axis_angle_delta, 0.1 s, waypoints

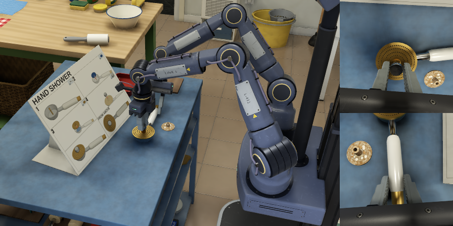R 536 -69 19, 0 53 -85, 100 1 0, 26. L 536 87 63, 1 0 -100, -20 -98 0, 24. Base. Camera 131 1280 1030, 20 -78 -59, -97 -25 1

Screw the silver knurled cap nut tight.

right position: 0.1 0.0 0.0; rotation: -0.44 -0.30 -0.85 0.3; gripper: 0.0
left position: 0.0 0.0 -0.3; rotation: 0.02 0.06 -1.00 2.0; gripper: 0.0
base: 0.1 0.0 0.0
